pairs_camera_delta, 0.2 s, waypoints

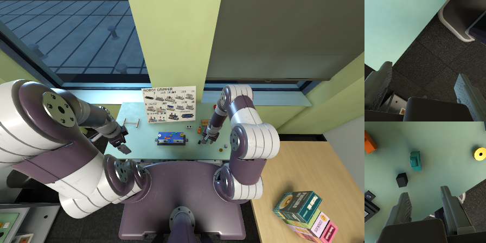R 183 133 866, 0 53 85, 86 43 -27, 45. L -286 106 603, 0 54 84, 49 74 -46, 94. Base. Head 0 58. Camera 915, 0 -53 -85

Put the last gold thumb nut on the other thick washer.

R: position x=+35 y=+12 z=+2 rotation rx=-0.1 ry=-11.5 rz=-18.2 | L: position x=+0 y=+0 z=+0 | base forward=+0 left=+0 turn_left=+0.0
